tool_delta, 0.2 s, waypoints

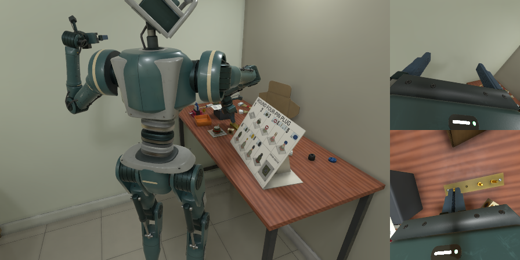R 222 631 1354, 32 94 13, 35 1 -94, 4. L -514 114 1280, 8 7 99, 100 -2 -8, 110. Base. Camera 674, -1 46 89, 100 3 0

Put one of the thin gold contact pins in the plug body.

R511500469500500500496 L500500500 B500500500
